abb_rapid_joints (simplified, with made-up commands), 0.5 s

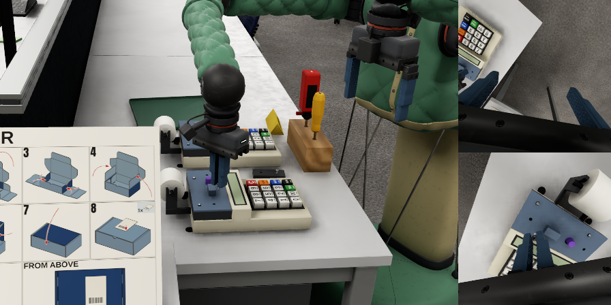R joints 96 4 -102 71 -80 81 47, 851 202 110, -2 0 -100, 33 -94 0, 8. L joints 110 67 -91 103 -79 105 -142, 716 467 353, 0 0 -100, 0 100 0, 110. Torso joints 519. Base. Camera 1478 1146 711, -51 -74 -43, -84 55 5
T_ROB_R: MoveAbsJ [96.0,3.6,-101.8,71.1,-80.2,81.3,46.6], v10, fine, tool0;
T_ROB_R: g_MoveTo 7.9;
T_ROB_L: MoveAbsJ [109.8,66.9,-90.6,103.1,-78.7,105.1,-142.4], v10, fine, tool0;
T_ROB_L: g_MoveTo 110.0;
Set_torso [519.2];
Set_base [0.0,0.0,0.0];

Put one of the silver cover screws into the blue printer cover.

T_ROB_R: MoveAbsJ [95.1,1.9,-102.1,67.6,-80.9,80.7,44.9], v50, fine, tool0;
T_ROB_R: g_MoveTo 0.4;
T_ROB_L: MoveAbsJ [109.9,66.9,-90.6,103.2,-78.7,105.1,-142.3], v10, fine, tool0;
